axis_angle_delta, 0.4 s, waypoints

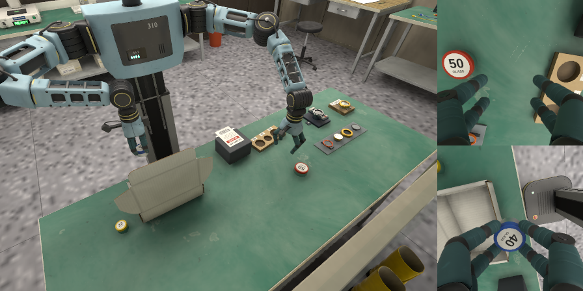R 343 -152 171, 0 0 -100, -98 18 0, 22, tips 19 -19 130, 19 19 130, -19 19 131, -19 -20 131. L 536 385 80, -1 0 -100, -95 -30 0, 60, tips 19 38 131, 19 -38 131, -19 -38 131, -19 38 131. Base. Camera 989 -200 752, -62 35 -70, 50 86 -1

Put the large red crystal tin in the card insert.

right position: 0.1 0.2 0.0; rotation: -0.96 0.27 0.10 0.1; gripper: 0.7; thumb: 0.0 0.8 -0.3; index: 0.1 -1.5 -0.5; middle: 0.1 -1.5 -0.5; ring: 0.1 1.6 -0.6
left position: 0.1 0.2 -0.1; rotation: -0.99 0.13 0.00 0.1; gripper: 6.1; index: 0.0 0.0 0.0; middle: 0.0 0.0 0.0; ring: 0.0 0.0 0.0
base: 0.4 10.1 -9.9
